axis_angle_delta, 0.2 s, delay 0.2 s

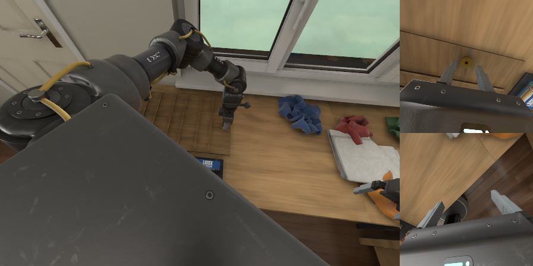R 517 -357 930, 0 0 -100, 0 -100 0, 110. L 547 241 784, 0 0 -100, -83 -55 0, 46. Head 40 60. Camera 101 43 1494, 38 32 -87, 64 -77 0

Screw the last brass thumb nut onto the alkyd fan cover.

right position: 0.0 0.0 0.0
left position: -0.1 -0.1 -1.4; rotation: 0.29 -0.95 0.08 0.1
head: -0.1 -0.1
